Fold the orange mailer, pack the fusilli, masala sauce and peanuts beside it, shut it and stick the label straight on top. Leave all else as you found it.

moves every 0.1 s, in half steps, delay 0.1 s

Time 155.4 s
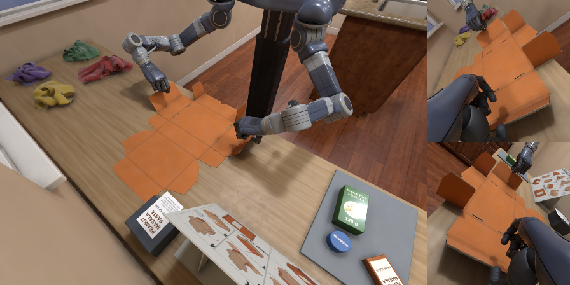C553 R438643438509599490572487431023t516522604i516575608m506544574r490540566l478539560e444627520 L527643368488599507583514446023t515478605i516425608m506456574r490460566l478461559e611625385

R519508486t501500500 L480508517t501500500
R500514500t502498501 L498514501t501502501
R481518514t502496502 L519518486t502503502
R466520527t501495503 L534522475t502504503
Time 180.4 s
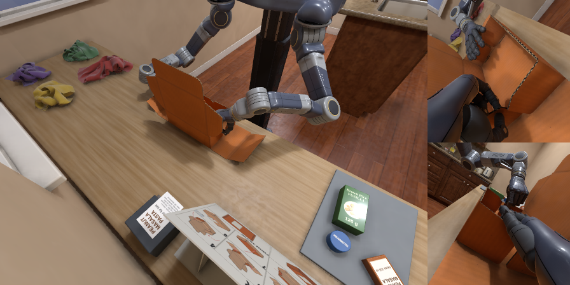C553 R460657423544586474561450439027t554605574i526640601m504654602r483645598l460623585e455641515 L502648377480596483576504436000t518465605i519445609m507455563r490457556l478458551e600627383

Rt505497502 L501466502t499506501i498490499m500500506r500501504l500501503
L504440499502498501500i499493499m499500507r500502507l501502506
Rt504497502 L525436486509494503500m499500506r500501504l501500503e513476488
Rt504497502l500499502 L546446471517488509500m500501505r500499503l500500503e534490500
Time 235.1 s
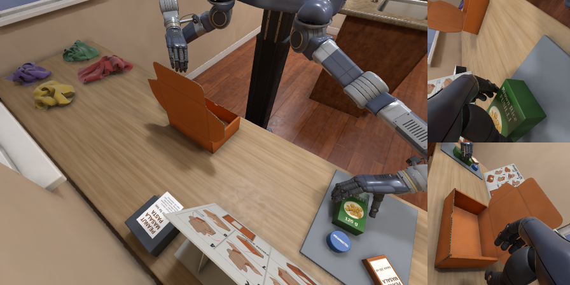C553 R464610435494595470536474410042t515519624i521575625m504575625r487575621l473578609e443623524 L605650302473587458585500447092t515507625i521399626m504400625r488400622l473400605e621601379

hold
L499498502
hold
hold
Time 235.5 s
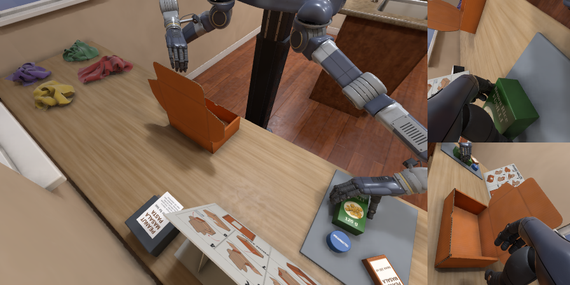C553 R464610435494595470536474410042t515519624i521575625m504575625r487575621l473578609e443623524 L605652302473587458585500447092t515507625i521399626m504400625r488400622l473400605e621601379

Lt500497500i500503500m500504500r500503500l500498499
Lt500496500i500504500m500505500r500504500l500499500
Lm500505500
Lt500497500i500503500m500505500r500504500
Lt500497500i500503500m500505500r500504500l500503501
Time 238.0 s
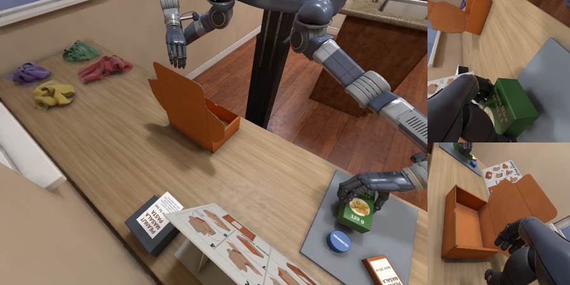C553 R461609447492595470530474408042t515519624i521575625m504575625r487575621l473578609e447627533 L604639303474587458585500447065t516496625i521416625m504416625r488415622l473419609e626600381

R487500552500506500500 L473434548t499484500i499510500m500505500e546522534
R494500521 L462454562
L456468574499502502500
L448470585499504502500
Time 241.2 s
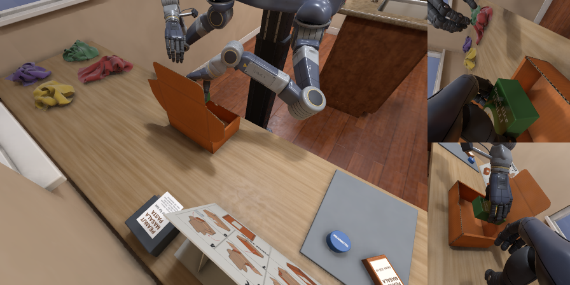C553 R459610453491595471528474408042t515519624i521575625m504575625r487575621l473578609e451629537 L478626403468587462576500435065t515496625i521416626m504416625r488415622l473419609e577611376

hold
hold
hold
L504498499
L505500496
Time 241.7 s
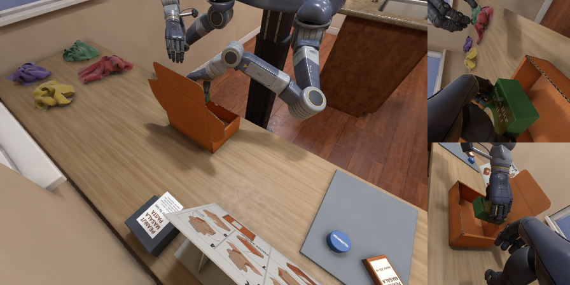C553 R459610453491595471528474408042t515519624i521575625m504575625r487575621l473578609e451629537 L478626403468587462576500435065t515496625i521416626m504416625r488415622l473419609e578611376

L506500498
Lt498484499i500510499r500502499
hold
hold
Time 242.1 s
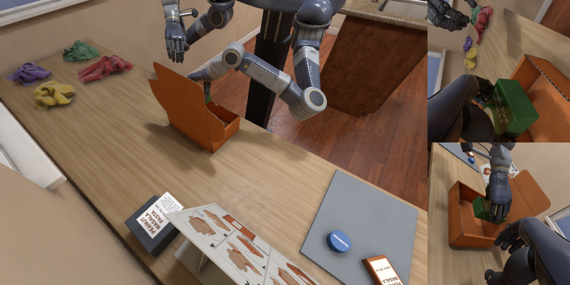C553 R459610453491595471528474408042t515519624i521575625m504575625r487575621l473578609e451629537 L478627403467587462576500435065t514496624i521417625m504416625r488415621l473419609e578611376

L504524501
L504552501t501483500r500502500
L504566501
L502568501
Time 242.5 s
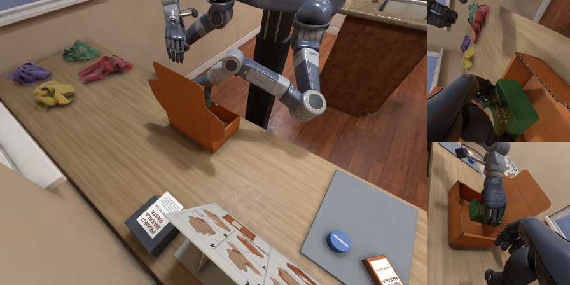C553 R459610453491595471528474408042t515519624i521575625m504575625r487575621l473578609e451629537 L478636403468587462576500435065t514496624i521417625m504416625r488415621l473419609e581618378

L502566501
L502560499e517528514
L502550501
L502538501
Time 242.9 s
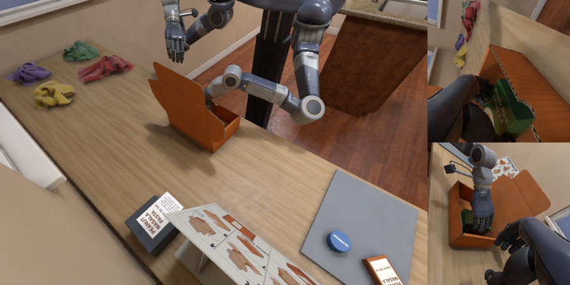C553 R459610453491595471528474408042t515519624i521575625m504575625r487575621l473578609e451629537 L478650403468587462576500435065t514496624i521417625m504416625r488415621l473419609e584625381

L502520501
L502504501
hold
hold
hold
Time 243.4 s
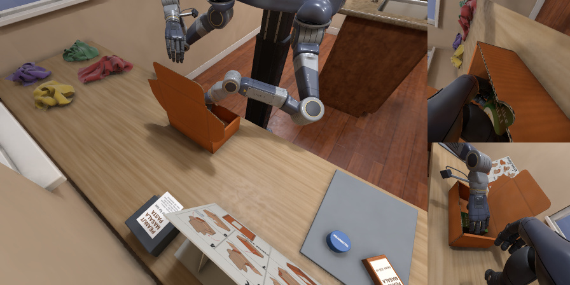C553 R459610453491595471528474408042t515519624i521575625m504575625r487575621l473578609e451629537 L478653403467587462576500435065t514496624i521417625m504416625r488415621l473419609e585626382

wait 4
Lt500492501i500505500m500503500r500501500
Lt500499500i500501500m500501500r500501500
Lt500501500i500498500m500498500r500498500l500498500
Lt500502500i500497500m500497500r500497500l500497500
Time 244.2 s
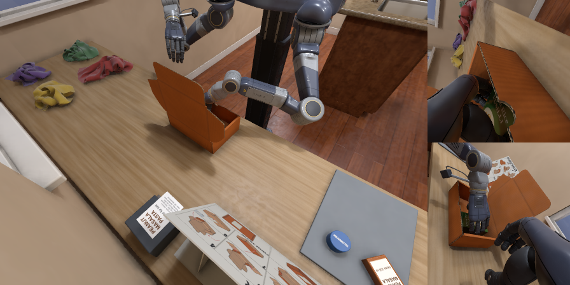C553 R459610453491595471528474408042t515519624i521575625m504575625r487575621l473578609e451629537 L478653403467587462576500435068t515498624i521416625m504415626r488415621l473418609e585626382

Lt500503500i500496500m500496500r500495500l500496500
Lt500507500i500490500m500490500r500490500l500489498
Lt500505500i500490500r500491500l500488497
Lt500501500l500491497
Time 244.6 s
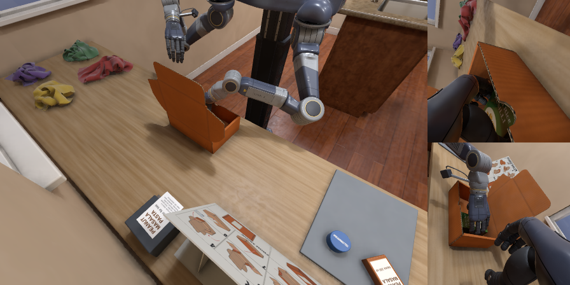C553 R459610453491595471528474408042t515519624i521575625m504575625r487575621l473578609e451629537 L478653403467587462576500435084t514504625i521406626m504406626r487405621l473407608e585626382

Li500498500
Ll499498499
L502482501l499498499
L502452501
L502424501
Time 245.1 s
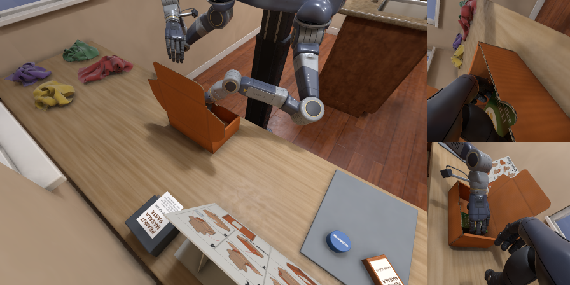C553 R459610453491595471528474408042t515519624i521575625m504575625r487575621l473578609e451629537 L478651403467587462576500435084t514502625i521404626m504404626r487404621l473405607e584626382

L502406501
L502408501e476444476
L502424501e482448481
L502448501
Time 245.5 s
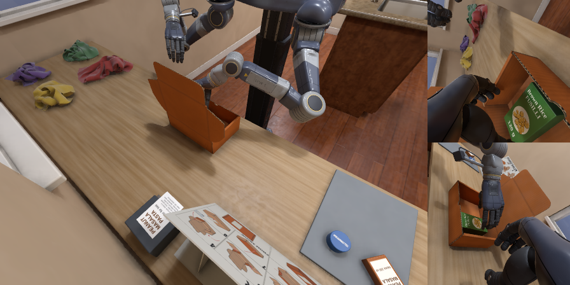C553 R459610453491595471528474408042t515519624i521575625m504575625r487575621l473578609e451629537 L478631403467587462576500435084t514502625i521404626m504404626r487404621l473405607e579613376

L502476501
hold
hold
hold
hold
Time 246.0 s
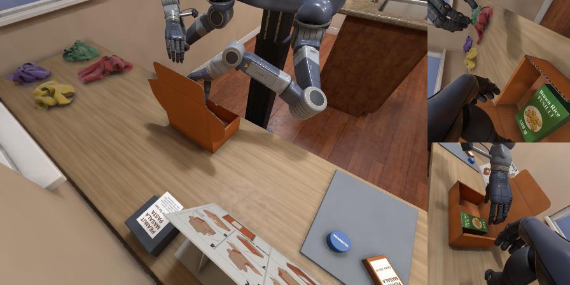C553 R459610453491595471528474408042t515519624i521575625m504575625r487575621l473578609e451629537 L478626403468587462576500435084t514502625i521404626m504404626r487404621l473405607e578611376

L502502499
hold
hold
hold
B500504497
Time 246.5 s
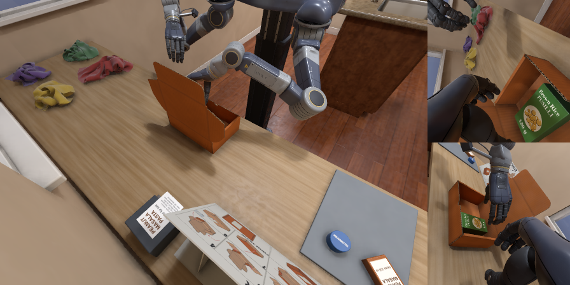C553 R459610453491595471528474408042t515519624i521575625m504575625r487575621l473578609e451629537 L478627403467587462576500435084t514502625i521404626m504404626r487404621l473405607e578611376

B500515487
B500530473
B500543460
B500552452
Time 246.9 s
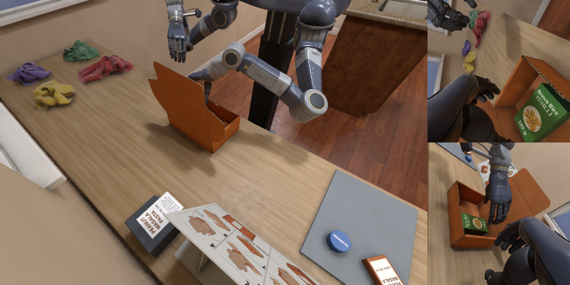C553 R465610454489595471521474406042t515519624i521575625m504575625r487575621l473578609e463628538 L480627402465587464571500430084t514502625i521404626m504404626r487404621l473405607e579612368

B501556449
B501554451
L497500503 B501547457
B500536467
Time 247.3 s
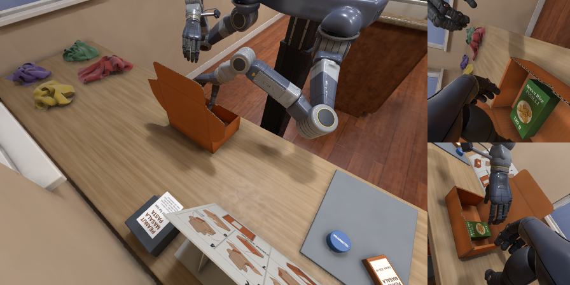C553 R479609453485595473507474404042t515519624i521575625m504575625r487575621l473578609e489629537 L487627399460587470560501420084t514502625i521404626m504404626r487404621l473405607e578611351

B500521480
hold
hold
hold
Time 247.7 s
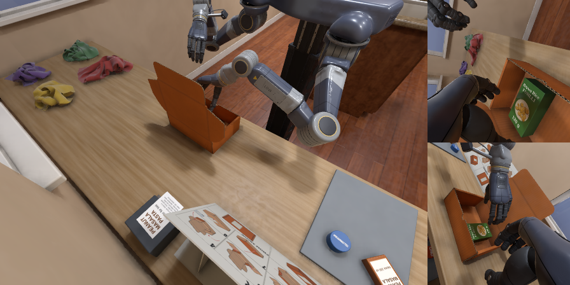C553 R481610453484595474504474403042t515519624i521575625m504575625r487575621l473578609e495629536 L487627399459587472557500418084t514502625i521404626m504404626r487404621l473405607e577611348

hold
hold
hold
hold
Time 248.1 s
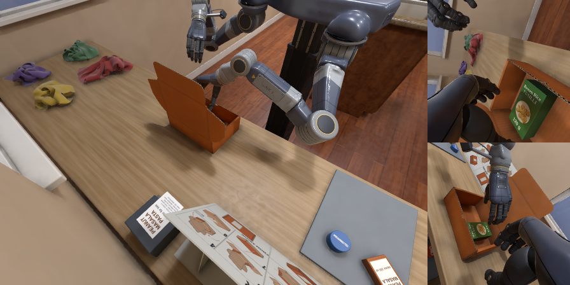C553 R481610453484595474504474404042t515519624i521575625m504575625r487575621l473578609e494629536 L487627399459587472557500418084t514502625i521404626m504404626r487404621l473405607e577611348

hold
L531500484502496499500t501498500i500502500m500502500r500503500l500502501
L563500466505490496500t501496500i500504500m500505500r500506500
L584500453509486495500i500504500
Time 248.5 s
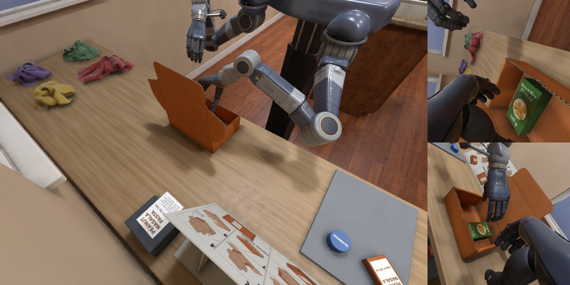C553 R481610453484595474504474404042t515519624i521575625m504575625r487575621l473578609e495629536 L493627395461588472560501420080t515500625i521406626m504406626r488406621l473407608e583613346

L593500449509486495500i500501500m500500499e591522489
L596500444508484493500t500495500i500502500m500501500e600520492
L596502444508484493500t500498500i500502500m500501500e601520503
L591502441508484493500t500495500i500503500m500503500
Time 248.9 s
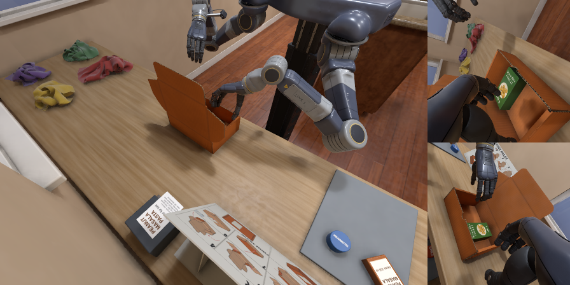C553 R481610453484595474504474404042t515519624i521575625m504575625r487575621l473578609e495629536 L514627383467591474569504428073t515496625i521409626m504409625r488409621l473407608e605619345

L589502435508484493500t500501500i500501500m500501500
L585502430508484493500
L582502427508484491500e583510527
L579502424510484491500
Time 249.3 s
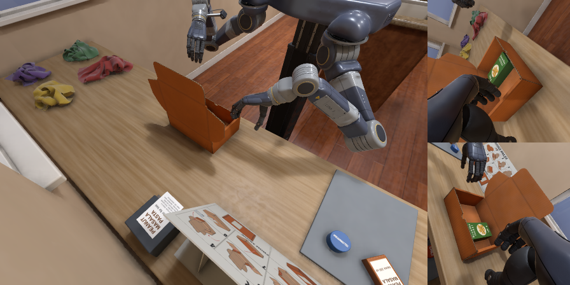C553 R481610453484595474504474404042t515519624i521575625m504575625r487575621l473578609e495629536 L532628368474594476578505437072t515496625i521410626m504410625r488409621l473407608e626624350

L576502420510484493500
L574502419508486493500
L573502417508486493500e547496523
L571502416508484493500e541490519
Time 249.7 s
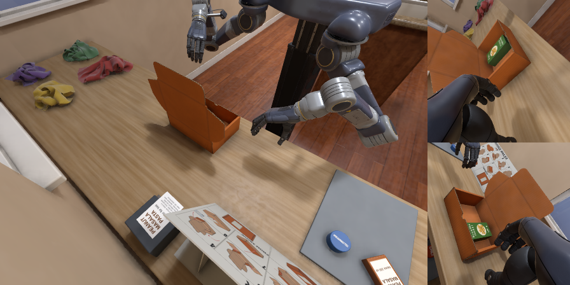C553 R481610453484595474504474404042t515519624i521575625m504575625r487575621l473578609e495629536 L549628350481596481584506447072t515497625i521410626m504410625r487409621l473407608e638626357

L568502414508484493500e533488513
L566500413508484493500e525484505
L565500411508484493500e518480499
L561502410506484494500e515476493
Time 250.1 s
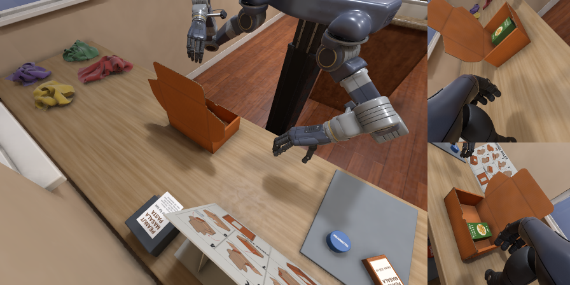C553 R482610453484595474504474404042t515519624i521575625m504575625r487575621l473578609e495629536 L563629331488598486590505458072t515497625i521410626m504410625r488409621l473407608e644622359

L558502409506484494500e509472487
L553500406508484493500e500466479
L546500404508484493500e490464474
L543502401506484494500e482458468
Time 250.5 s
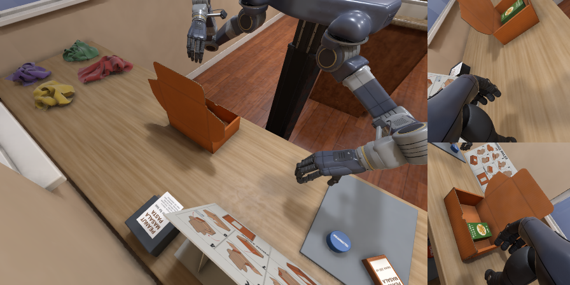C553 R482610453484595474504474404042t515519624i521575625m504575625r487575621l473578609e494629536 L575630310493599492595504469072t515497625i521410626m504410625r488409621l473407608e644615355

L538502399507484496500e476452463
L536502397507484496500e467446460
L535502402506486494500
L530500413506488494500
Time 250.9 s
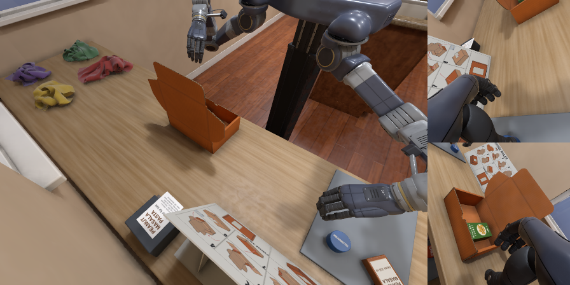C553 R482610453484595474504474403042t515519624i521575625m504575625r487575621l473578609e495629536 L583630288497600498598502481072t515497625i521410626m504410625r487409621l473407608e637604346

L523500432505490494500
L512498463
L503498491498498499500
L501498502498498499500
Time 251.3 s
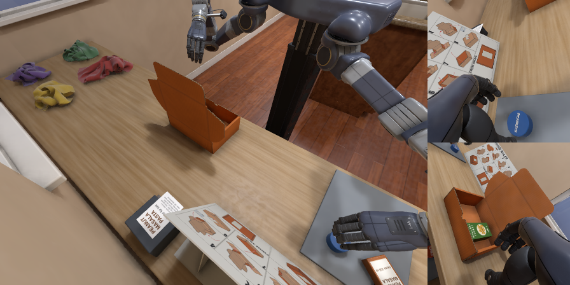C553 R481610452484595474504474403042t515519624i521575625m504575625r487575621l473578609e495629536 L587631278500600500599501485072t515497625i521410626m504410625r487409621l473407608e629597342

hold
hold
hold
hold
L499498504
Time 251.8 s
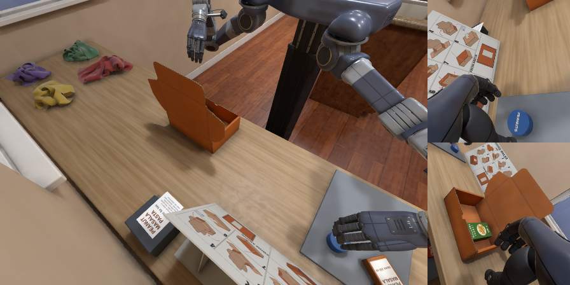C553 R482610453484595474504474403042t515519624i521575625m504575625r487575621l473578609e495629536 L587631278500600500599500486072t515497625i521410626m504410625r487409621l473407608e630597342

L497496505
L499496504
hold
hold
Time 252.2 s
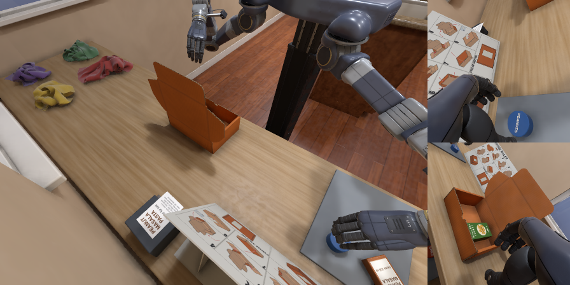C553 R482610453484595474504474403042t515519624i521575625m504575625r487575621l473578609e495629536 L586630278500600500599500486072t515497625i521410626m504410625r487409621l473407608e630597342

L499528502
L496558501
L498572501
L499572502
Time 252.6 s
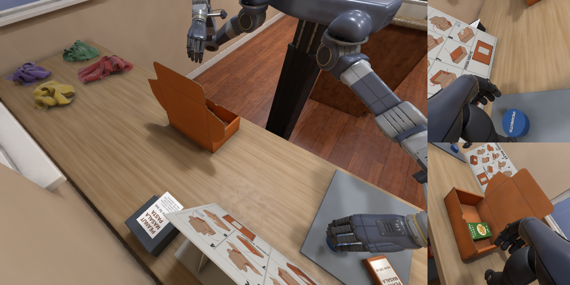C553 R482610453484595474504474403042t515519624i521575625m504575625r487575621l473578609e495629536 L586641278500600500599500486072t515497625i521410626m504410625r487409621l473407608e629603343

L501562504e500526506
L501546502e499516504
L501524502
hold
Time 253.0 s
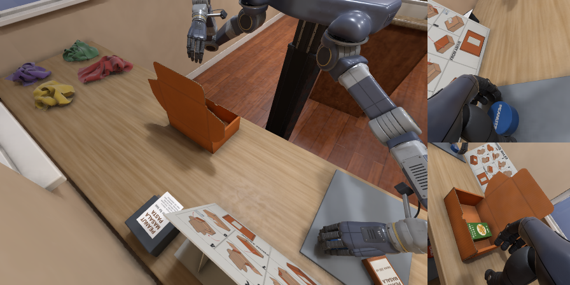C553 R482610453484595474504474403042t515519624i521575625m504575625r487575621l473578609e494629536 L586652278500600500599500486072t515497625i521410626m504410625r487409621l473407608e629607344

L501498502
hold
Lt500497500i500504500m500504500r500505500l500504501
Lt500496500m500505500
Li500504500m500505500r500505500l500505501
Lt500496500i500505500m500505500r500505500l499506500
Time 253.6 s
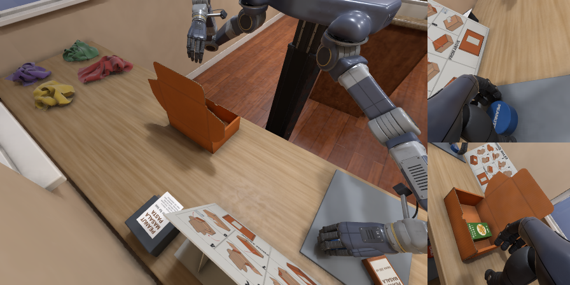C553 R482610453484595474504474403042t515519624i521575625m504575625r487575621l473578609e494629536 L586652278500600500599500486066t515494625i521413626m504414625r488414621l473411609e629607344

Lt500496500m500505500r500505500
Li500505500m500505500r500505500l500505500
Lt500496500i500505500m500505500r500505500l500506500
Lt500496500i500505500m500505500r500505500l500506500
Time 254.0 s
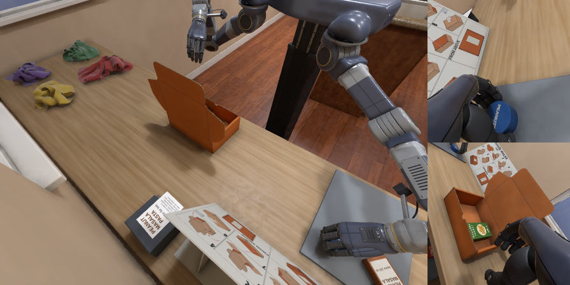C553 R482610453484595474504474403042t515519624i521575625m504575625r487575621l473578609e494629536 L586652278500600500599500486056t515490625i521419626m504419625r488420621l473418609e629607344

Lt500496500i500505500m500505500r500505500l500505500
Lt500501500i500505500m500505500r500505500l500505500
Li500505500m499500500r500505500l500505500
Li500506500m500499500r500505500l500505500
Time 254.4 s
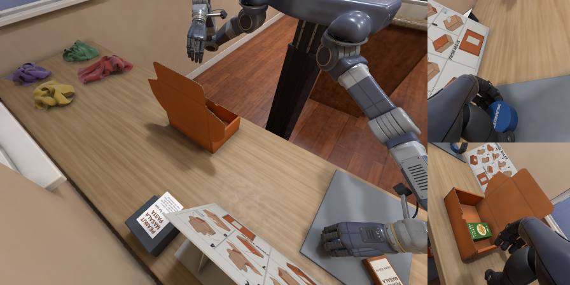C553 R482610453484595474504474403042t515519624i521575625m504575625r487575621l473578609e494629536 L585652278500600500599500486050t515489625i521425626m504424626r488426621l473425609e629607344

Lt500498500i500501500m500501500r500504500l500502500
Lt500491499i500503499m500504499l500501500
Lt501484499i500506499m500505499
Lt501481497i500509498m500505498
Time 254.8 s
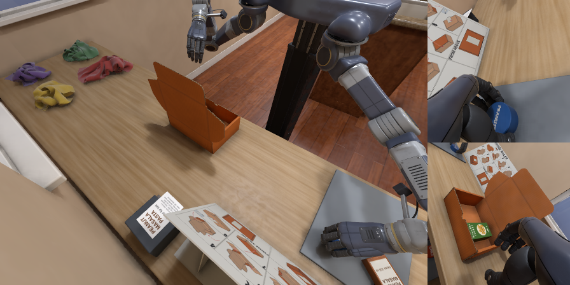C553 R482610453484595474504474403042t515519624i521575625m504575625r487575621l473578609e494629536 L586652278500600500599500486048t515488624i521426625m504424625r488431621l473429609e629607344

L501492502t501482498
L501460502t501481498i499512498m500508499r500502500l500502500
L500426506t500482498
L489408520500502500500
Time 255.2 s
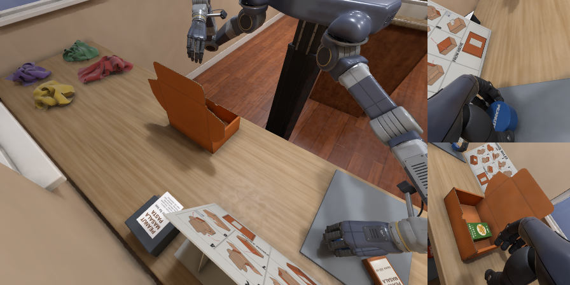C553 R482610452484595474504474403042t515519624i521575625m504575625r487575621l473578609e494629536 L586644278500600500599500486046t516487625i521427626m503425626r488431622l473430609e630604344

L476408539500506500500m501508498r500502500e518476503
L460426560500508500500e521494508
L446450577500510500500e517512509
L441462587500512500500e511520509
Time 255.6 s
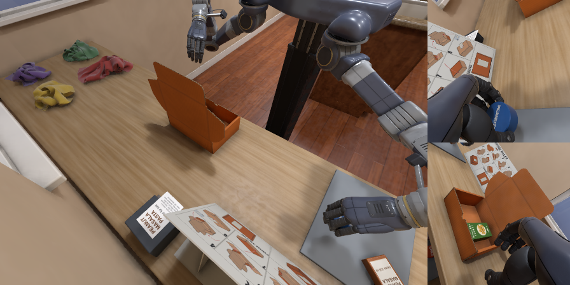C553 R482610453484595474504474403042t515519624i521575625m504575625r487575621l473578609e495629536 L577628290500600499598500480046t515487625i521427626m504425626r487432622l473430609e634603345

L439466588502512499500e507516508
L439470588502512501500e499512502
L439474590501514502500e494514502
L438478590501514502500e487514498
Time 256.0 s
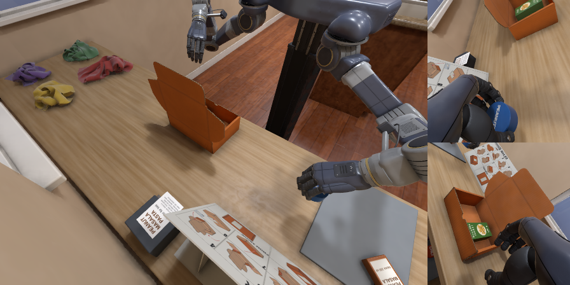C553 R482610453484595474504474403042t515519624i521575625m504575625r487575621l473578609e494629536 L564622309500600499596500471046t515487625i521427626m504425626r487432622l473430609e635606346

L438482590502512501500e482510495
L438486590502512499500e477508492
L438490590500512500500e472506492
L436492593501512502500e468506491
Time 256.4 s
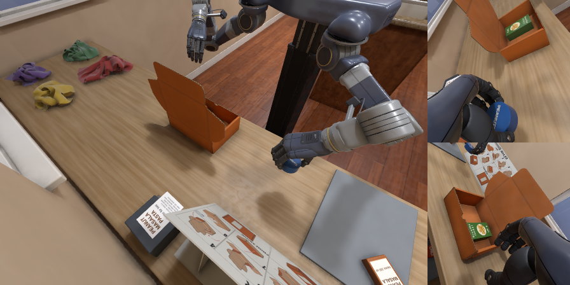C553 R481610453484595474504474403042t515519624i521575625m504575625r487575621l473578609e494629536 L550619329501600499592499462046t515487625i521427626m504425626r487432622l473430609e630608345

L438492592501512502500e463502488
L438496590500512500500e456500486
L438498590500512500500e450498486
L438500590502512501500e446496487
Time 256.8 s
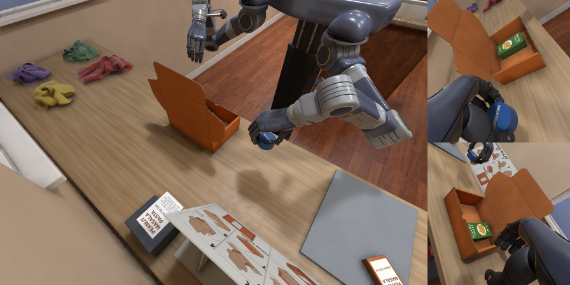C553 R482610453484595474504474403042t515519624i521575625m504575625r487575621l473578609e495629536 L537618347500600499589499455046t515487625i521427626m504425626r487432622l473430609e624608343

L438502590501512502500e442496488
L439506590500512500500e436496490
L439510590500512500500e431498494
L439516590501512502500e429498499
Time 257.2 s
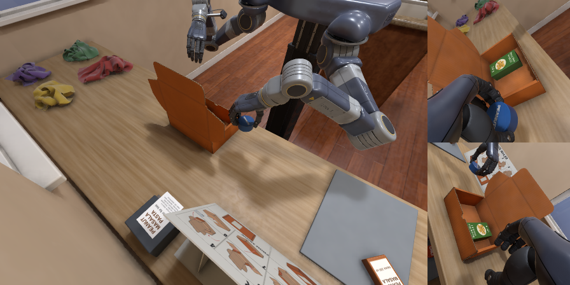C553 R481610453484595474504474403042t515519624i521575625m504575625r487575621l473578609e494629536 L522619369501600499584499446046t515487625i521427626m504425626r487432622l473430609e607607340

L439520590501512502500e428500503
L441524587501512502500e425502508
L442524585501512502500e422504513
L449522574501510502500e431500515
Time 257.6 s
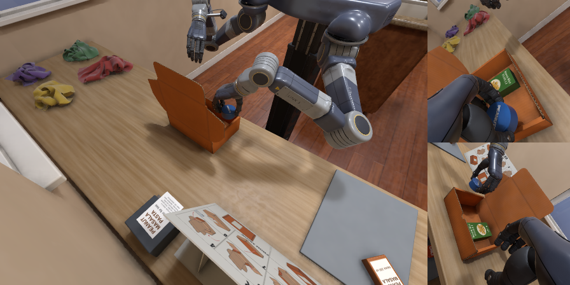C553 R481610453484595474504474403042t515519624i521575625m504575625r487575621l473578609e495629536 L508625388500600500578499438046t515487625i521427626m504425626r487432622l473430609e590606342

L460516560501508502500e444500515
L478508532e469500509
L497502509
hold
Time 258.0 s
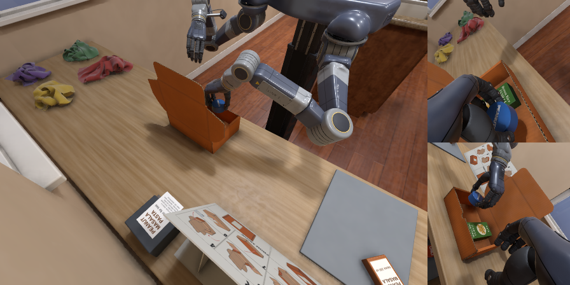C553 R481610453484595474504474404042t515519624i521575625m504575625r487575621l473578609e495629536 L502627397500600500576500435046t515487625i521427626m504425626r487432622l473430609e583606344

hold
hold
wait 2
L504498499
hold
